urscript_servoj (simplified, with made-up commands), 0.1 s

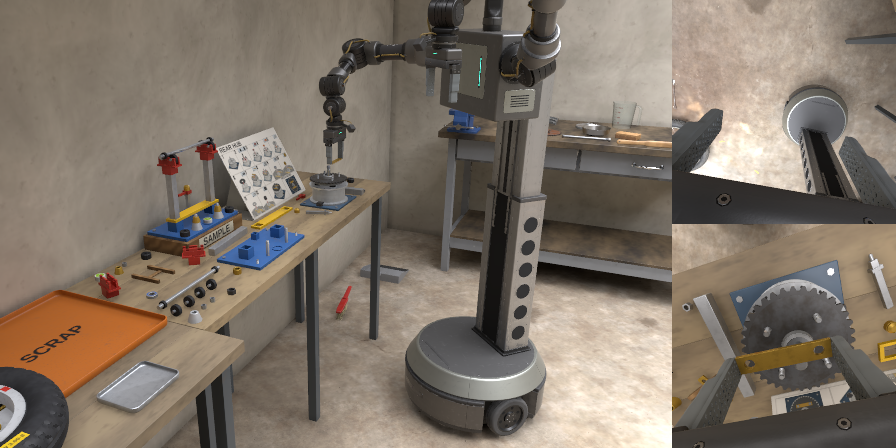R joints 87 54 -114 103 -65 -7 5, 460 -403 181, -1 0 -100, 74 67 -1, 85. L joints -27 139 38 112 -71 39 147, 449 375 541, 0 0 -100, 0 -100 0, 110. Torso joints 906. Base. Camera 1288 1807 785, -33 -88 -35, -94 35 0
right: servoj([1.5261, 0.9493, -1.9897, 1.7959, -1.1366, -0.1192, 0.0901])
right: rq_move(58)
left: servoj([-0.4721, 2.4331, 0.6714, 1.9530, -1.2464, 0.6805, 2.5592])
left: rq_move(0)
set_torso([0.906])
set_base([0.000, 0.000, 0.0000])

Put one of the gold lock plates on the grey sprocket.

right: servoj([1.4410, 0.9005, -1.9958, 1.7381, -1.0578, -0.1582, 0.0188])
right: rq_move(81)
left: servoj([-0.4690, 2.4327, 0.6736, 1.9578, -1.2470, 0.6811, 2.5636])
